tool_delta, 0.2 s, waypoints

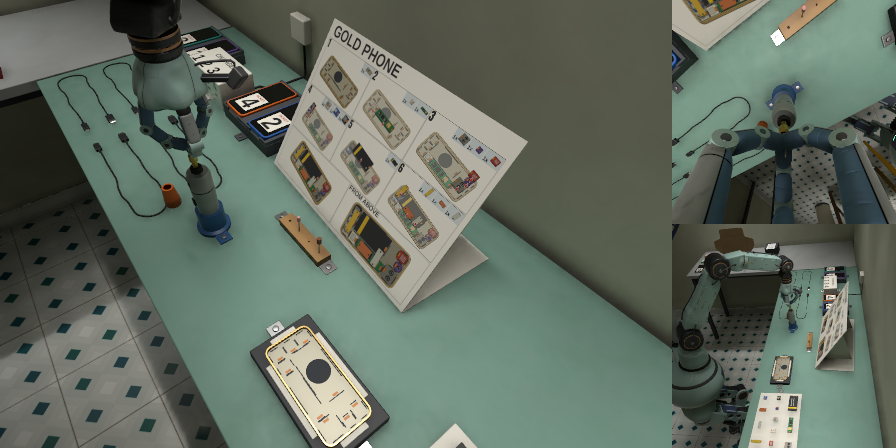R -216 387 493, -1 100 0, -45 0 -89, 0, tips 0 -6 131, 7 2 132, -6 3 132. Base. Camera 561, 1 75 66, 100 -1 0

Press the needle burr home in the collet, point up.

R500500499500500500515t500516486i477488475m522488476 B500500500
